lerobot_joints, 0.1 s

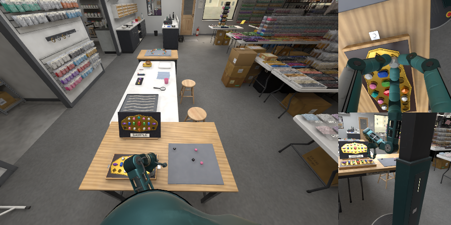R joints -13 -2 119 -40 -101 -119, 376 -5 84, 0 -1 -100, -48 88 -1, 15, tips 0 -16 152, 13 8 152, -14 8 152. Torso joints 791. Base. Head -19 45. Camera 106 -27 833, 67 -23 -71, -33 -94 0
{"j1.pos": -12.8, "j2.pos": -2.5, "j3.pos": 119.2, "j4.pos": -39.7, "j5.pos": -101.0, "j6.pos": -119.2, "grip.pos": 10, "thumb_x.pos": 0.0, "thumb_y.pos": -15.8, "thumb_z.pos": 151.7, "index_x.pos": 13.3, "index_y.pos": 7.7, "index_z.pos": 151.9, "middle_x.pos": -13.9, "middle_y.pos": 8.0, "middle_z.pos": 151.7, "t1.pos": 791.5, "forward.pos": 0.0, "left.pos": 0.0, "turn_left.pos": 0.0, "pan.pos": -19.4, "tilt.pos": 45.0}

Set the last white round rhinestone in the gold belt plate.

{"j1.pos": -21.9, "j2.pos": 2.8, "j3.pos": 111.9, "j4.pos": -40.5, "j5.pos": -102.3, "j6.pos": -113.8, "grip.pos": 0, "thumb_x.pos": 0.0, "thumb_y.pos": -6.8, "thumb_z.pos": 147.5, "index_x.pos": 0.5, "index_y.pos": 0.1, "index_z.pos": 145.3, "middle_x.pos": -1.2, "middle_y.pos": 0.8, "middle_z.pos": 145.3, "t1.pos": 791.5, "forward.pos": 0.0, "left.pos": 0.0, "turn_left.pos": 0.0, "pan.pos": -19.4, "tilt.pos": 45.0}
